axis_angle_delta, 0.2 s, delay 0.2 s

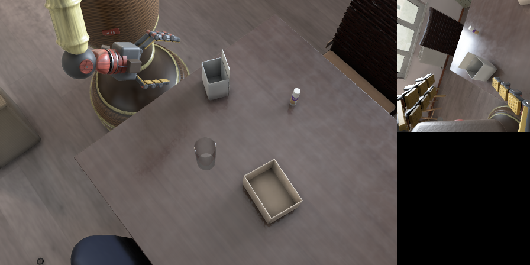R 489 203 268, -28 77 -57, 61 -32 -73, 118. Camera 1170 235 1271, -41 2 -91, 13 99 -4

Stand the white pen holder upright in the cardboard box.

position: -1.3 3.0 -2.2; rotation: -0.35 -0.71 0.61 17.9
